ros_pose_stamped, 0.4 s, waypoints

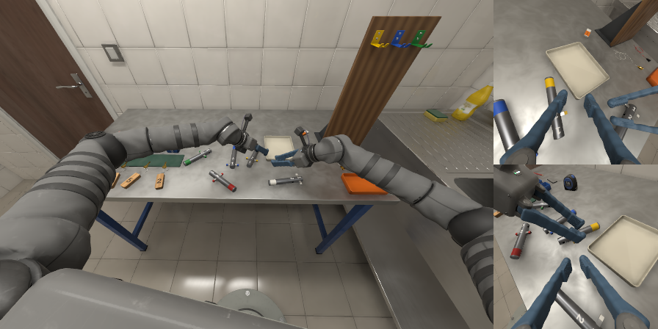R 624 -15 73, 33 67 -66, 90 -44 0, 17. L 678 61 77, 53 -47 -71, -54 -83 15, 36. Head 11 46. Camera 99 16 578, 68 13 -72, 19 -98 0
right_pose: {position: {x: 0.6241, y: -0.0152, z: 0.0734}, orientation: {x: -0.774, y: -0.482, z: -0.350, w: 0.215}}
right_gripper: {position: 0.0175}
left_pose: {position: {x: 0.6781, y: 0.0609, z: 0.0773}, orientation: {x: 0.894, y: -0.234, z: 0.341, w: 0.174}}
left_gripper: {position: 0.0363}
head: {pan: 0.193, tilt: 0.802}

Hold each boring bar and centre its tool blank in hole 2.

right_pose: {position: {x: 0.5838, y: -0.0866, z: 0.0768}, orientation: {x: -0.824, y: -0.389, z: -0.372, w: 0.175}}
left_pose: {position: {x: 0.6116, y: 0.0223, z: 0.0776}, orientation: {x: 0.833, y: -0.386, z: 0.340, w: 0.203}}
head: {pan: 0.194, tilt: 0.801}
